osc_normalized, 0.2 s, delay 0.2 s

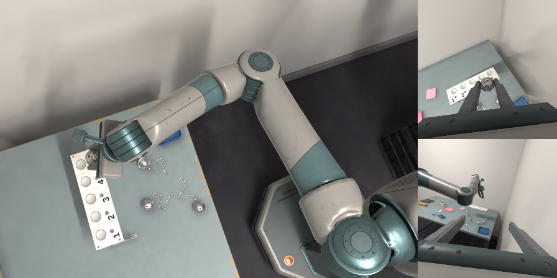R 686 -31 524, -14 95 -26, 99 14 -1, 128. L 506 669 378, 23 47 -85, 90 -43 1, 39. Camera 232 466 1349, 20 -9 -98, -42 -91 0

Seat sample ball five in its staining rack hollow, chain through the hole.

[0.000, 0.003, 0.000, 0.000, 0.000, 0.000, -1.00, 0.096, 0.124, 0.023, 0.012, 0.001, -0.059, 0.48]
